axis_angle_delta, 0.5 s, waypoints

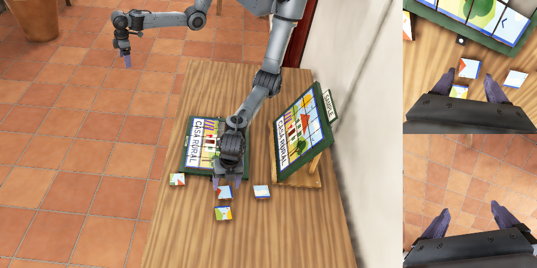R 540 -293 942, 0 0 -100, 0 100 0, 94. L 410 560 897, 0 0 -100, -95 30 0, 67. Base. Camera 817 1173 1873, -31 -64 -71, -91 41 3

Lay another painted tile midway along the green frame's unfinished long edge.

left position: 0.1 -0.1 -3.7; rotation: -0.01 0.00 1.00 0.5
base: 0.0 0.0 0.0
